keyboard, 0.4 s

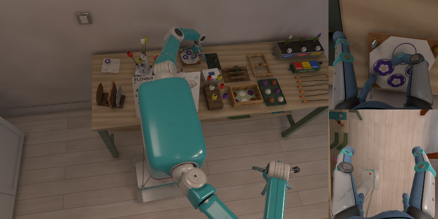R 528 1035 182, 33 94 5, -52 23 -82, 126, tips 0 -80 119, 80 0 119, 0 80 119, -80 0 119. L 291 1368 1154, -1 100 0, -48 -1 -88, 46, tips 0 30 111, 92 0 112, 0 -30 111, -96 0 108. Base. Camera 1390, 4 89 45, 100 -4 0

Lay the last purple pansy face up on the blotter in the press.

L> d20 r72 s11 q3 z2 index -1 0 1
